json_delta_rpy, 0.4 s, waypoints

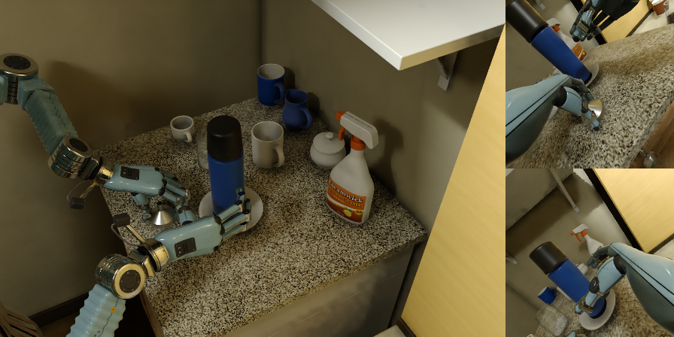R 580 -106 143, 40 89 -21, 92 -40 5, 104, tips 16 28 127, 25 149 128, 7 149 127, -12 150 123, -27 151 107. L 497 16 16, 0 0 -100, -93 36 0, 54, tips 16 -56 128, 25 -126 127, 6 -127 127, -12 -120 122, -28 -123 106. Camera 330 -799 956, 32 63 -70, 89 -46 -1

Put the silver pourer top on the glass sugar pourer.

{"right": {"position": {"x": 0.1, "y": 0.1, "z": 0.0}, "grip": 0.92, "thumb": {"thumb_x": 0.0, "thumb_y": 2.9, "thumb_z": 0.5}, "index": {"index_x": 0.0, "index_y": -2.0, "index_z": 0.0}, "middle": {"middle_x": 0.0, "middle_y": -2.0, "middle_z": 0.0}, "ring": {"ring_x": 0.0, "ring_y": -2.0, "ring_z": 0.0}, "little": {"little_x": 0.0, "little_y": -1.0, "little_z": -1.0}}, "left": {"position": {"x": 2.1, "y": 3.3, "z": 36.1}, "rotation": {"roll": -0.5, "pitch": -3.3, "yaw": 4.3}, "grip": 0.37, "thumb": {"thumb_x": 1.0, "thumb_y": -14.7, "thumb_z": -1.0}, "index": {"index_x": -1.1, "index_y": 14.4, "index_z": -0.8}, "middle": {"middle_x": 0.0, "middle_y": 7.5, "middle_z": -0.9}, "ring": {"ring_x": 0.0, "ring_y": 0.3, "ring_z": 0.0}, "little": {"little_x": 0.0, "little_y": -0.1, "little_z": -0.2}}}
